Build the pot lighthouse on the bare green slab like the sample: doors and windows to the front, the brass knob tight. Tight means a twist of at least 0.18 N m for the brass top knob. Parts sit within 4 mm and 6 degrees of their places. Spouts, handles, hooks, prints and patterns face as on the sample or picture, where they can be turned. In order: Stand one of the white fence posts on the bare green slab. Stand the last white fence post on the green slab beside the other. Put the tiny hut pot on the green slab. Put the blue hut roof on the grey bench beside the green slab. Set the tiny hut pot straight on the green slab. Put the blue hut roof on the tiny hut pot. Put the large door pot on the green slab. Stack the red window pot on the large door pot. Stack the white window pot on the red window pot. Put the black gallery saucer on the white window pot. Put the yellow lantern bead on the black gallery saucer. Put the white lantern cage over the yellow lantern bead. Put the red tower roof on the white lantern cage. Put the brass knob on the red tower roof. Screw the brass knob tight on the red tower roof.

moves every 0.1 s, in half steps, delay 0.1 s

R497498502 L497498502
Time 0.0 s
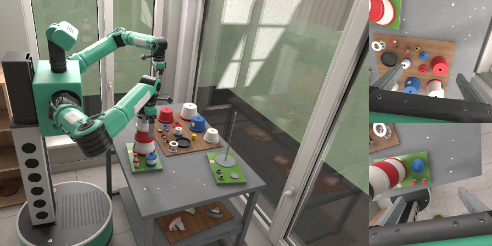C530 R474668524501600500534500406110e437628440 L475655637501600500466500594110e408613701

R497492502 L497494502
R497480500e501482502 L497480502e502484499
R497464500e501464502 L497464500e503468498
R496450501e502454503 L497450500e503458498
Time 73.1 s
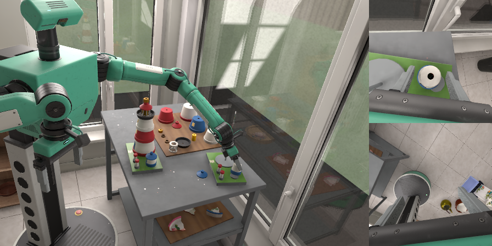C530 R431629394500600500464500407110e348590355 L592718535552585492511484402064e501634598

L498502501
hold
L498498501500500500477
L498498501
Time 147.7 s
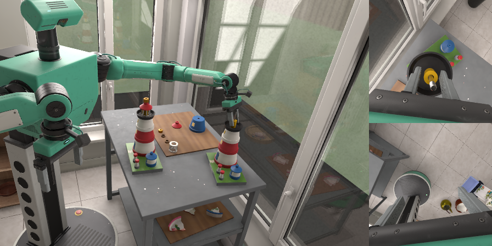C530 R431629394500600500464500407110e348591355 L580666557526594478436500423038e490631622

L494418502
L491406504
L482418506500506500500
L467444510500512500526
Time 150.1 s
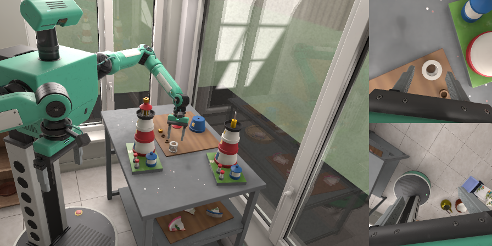C530 R431629394500600500464500407110e348590355 L508714578495594466401501517064e452623657

hold
hold
L499512496
L498526491500502500500
L497534492
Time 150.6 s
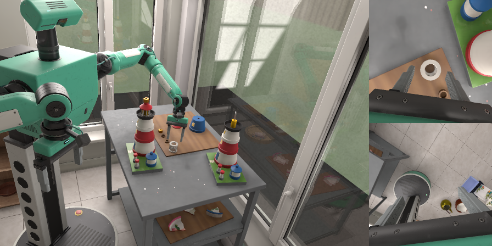C530 R431629394500600500464500407110e348590355 L508716577495594466401501517064e453625656

L498532494500500500500
L497526492
L496518495
L497510500
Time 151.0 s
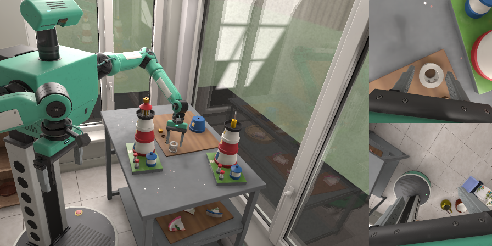C530 R431629394500600500464500407110e348590355 L508722575494594466402500518064e455628654

hold
hold
L499496498500500500478
hold
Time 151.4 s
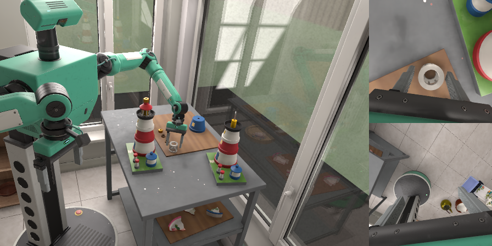C530 R431629394500600500464500407110e348590355 L508723576494594466402500518062e455628654

hold
L498500501
hold
L498498501500500500494
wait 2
L499474498
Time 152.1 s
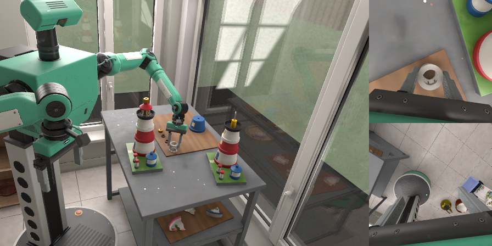C530 R431629394500600500464500407110e348590355 L508723576494594466402500518047e455628654

L503446498
L522424496500496500500
L543412490500492500500
L559410485500492500500e520496490
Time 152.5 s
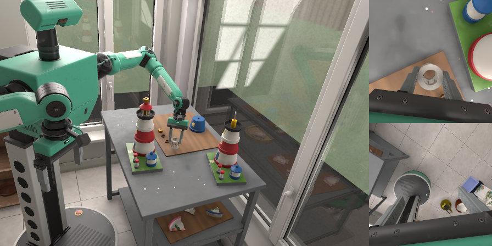C530 R431629394500600500464500407110e348590355 L511711575495594466401500515047e454625655

L568412481500490500500
L571414481500490500500
L570414483500490500500
L570412483499490498500
